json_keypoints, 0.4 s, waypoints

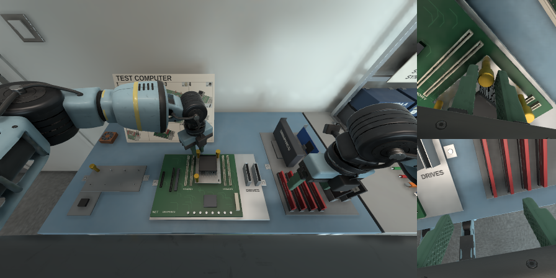R 326 -271 158, 0 0 -100, 1 -100 0, 84. L 497 43 75, 0 -1 -100, 56 -83 0, 21. Base. Head 0 50. Camera 180 0 526, 64 0 -77, 0 -100 0
{"right": {"points": [325.8, -270.8, 278.1, 325.5, -219.3, 158.0, 326.8, -323.1, 158.3]}, "left": {"points": [497.2, 43.3, 194.8, 508.4, 25.4, 74.8, 485.1, 59.7, 74.7]}, "base": [0.0, 0.0, 0.000], "head": [0.000, 0.874]}

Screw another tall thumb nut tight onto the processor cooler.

{"right": {"points": [326.1, -270.6, 277.8, 325.7, -219.1, 157.6, 327.0, -322.9, 158.0]}, "left": {"points": [497.1, 43.5, 194.8, 502.5, 34.1, 74.8, 490.9, 51.0, 74.7]}, "base": [0.1, 0.0, 0.000], "head": [0.002, 0.874]}
